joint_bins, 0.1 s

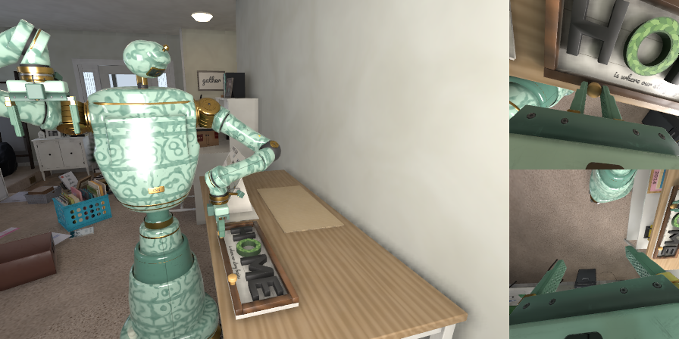R joints 127 58 -84 123 -110 137 -161, 330 -245 459, 0 0 -100, 0 100 0, 110. L joints 51 49 -80 121 -159 102 123, 332 199 56, 0 1 -100, 99 -13 0, 25. Torso joints 368. Base. Camera 1157 -35 548, -87 39 -29, 41 91 -1

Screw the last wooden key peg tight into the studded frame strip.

128 128 128 128 128 128 128 255 134 129 121 128 133 123 99 45 128 128 128 128
